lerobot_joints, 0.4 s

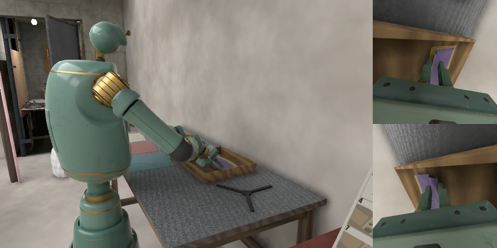R joints 48 22 -74 84 25 -75 4, 572 -103 37, 70 -1 -71, -71 0 -70, 16. L joints 47 21 -72 83 25 -74 2, 574 95 40, 70 0 -71, 71 0 70, 16. Torso joints 380. Base. Camera -92 -1152 540, 41 89 -22, 91 -42 -1
{"right_j1.pos": 47.7, "right_j2.pos": 21.8, "right_j3.pos": -73.6, "right_j4.pos": 84.2, "right_j5.pos": 25.0, "right_j6.pos": -74.6, "right_j7.pos": 4.0, "right_grip.pos": 15, "left_j1.pos": 47.0, "left_j2.pos": 20.6, "left_j3.pos": -71.9, "left_j4.pos": 83.5, "left_j5.pos": 24.6, "left_j6.pos": -74.2, "left_j7.pos": 1.7, "left_grip.pos": 15, "t1.pos": 380.4, "forward.pos": 0.0, "left.pos": 0.0, "turn_left.pos": 0.0}

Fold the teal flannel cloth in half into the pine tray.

{"right_j1.pos": 46.7, "right_j2.pos": 22.9, "right_j3.pos": -73.0, "right_j4.pos": 87.8, "right_j5.pos": 25.5, "right_j6.pos": -77.6, "right_j7.pos": 5.0, "right_grip.pos": 15, "left_j1.pos": 46.1, "left_j2.pos": 21.7, "left_j3.pos": -71.2, "left_j4.pos": 87.2, "left_j5.pos": 25.2, "left_j6.pos": -77.2, "left_j7.pos": 2.7, "left_grip.pos": 15, "t1.pos": 380.4, "forward.pos": 0.0, "left.pos": 0.0, "turn_left.pos": 0.0}
